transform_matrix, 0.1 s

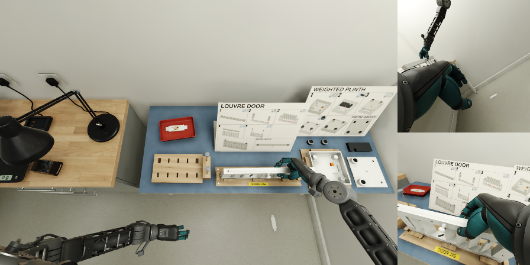R 448 -285 973, -12 48 -87, 96 26 1, 19, tips 15 28 125, 24 62 125, 7 62 126, -10 44 56. L 72 65 748, 13 -48 -87, -23 84 -50, 42, tips 14 -18 124, 24 -75 125, 6 -75 125, -10 -40 67. Base. Head 16 67. Camera 216 16 1733, 38 11 -92, 27 -96 0
right matrix: -0.236 0.964 -0.121 0.448 0.838 0.265 0.477 -0.285 0.492 0.011 -0.870 0.973; gripper: 0.019; thumb: 0.015 0.028 0.125; index: 0.024 0.062 0.125; middle: 0.007 0.062 0.126; ring: -0.010 0.044 0.056
left matrix: -0.964 -0.232 0.133 0.072 -0.267 0.837 -0.477 0.065 0.000 -0.495 -0.869 0.748; gripper: 0.042; thumb: 0.014 -0.018 0.124; index: 0.024 -0.075 0.125; middle: 0.006 -0.075 0.125; ring: -0.010 -0.040 0.067
base: 0.000 0.000 0.000
head: 0.272 1.170

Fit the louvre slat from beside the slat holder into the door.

right matrix: -0.235 0.964 -0.123 0.448 0.837 0.265 0.479 -0.286 0.495 0.010 -0.869 0.972; gripper: 0.004; thumb: 0.017 0.049 0.118; index: 0.023 0.053 0.122; middle: 0.006 0.053 0.122
left matrix: -0.964 -0.232 0.133 0.073 -0.267 0.837 -0.478 0.064 -0.001 -0.496 -0.868 0.748; thumb: 0.015 -0.018 0.124
